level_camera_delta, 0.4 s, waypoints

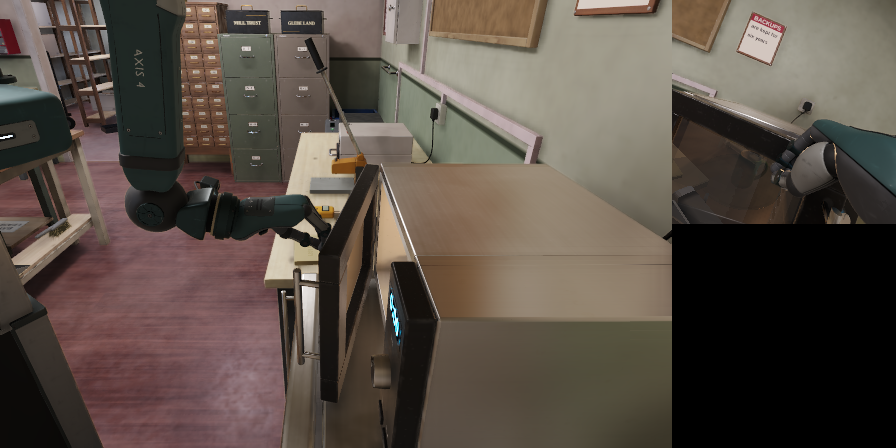R -24 302 529, 56 76 33, 83 -53 -19, 0, tips 14 41 123, 21 51 125, 4 49 125. Camera 1399, 0 46 89, 100 -1 0

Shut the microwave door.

R544502472505509496501t501502499i500498500m500500500
